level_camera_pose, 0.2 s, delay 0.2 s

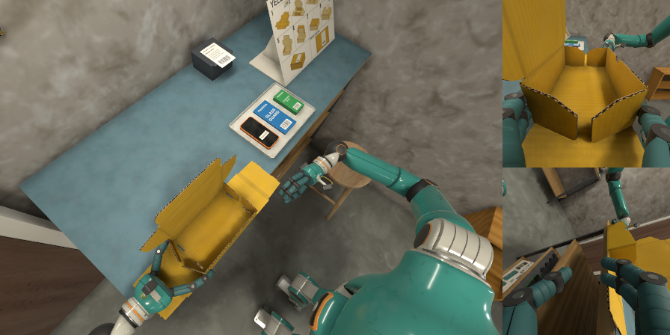R 192 715 232, -73 27 -63, -38 -92 5, 37, tips 0 -27 145, 12 27 146, -12 27 146. L -93 670 46, 62 27 74, 77 1 -64, 126, tips 0 71 146, 12 -76 145, -12 -75 145. Base. Camera 1552, 10 90 42, 99 -11 0
R548679308427527437462408505037t500500500i500500500m500500500 L477668261562527574577501436126t500500500i500500500m500500500 B500500500

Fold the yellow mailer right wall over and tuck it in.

R549689310425525439480403484040t500498500i500501500 L477668261562527574576501436115t500473505i500513505m500527507
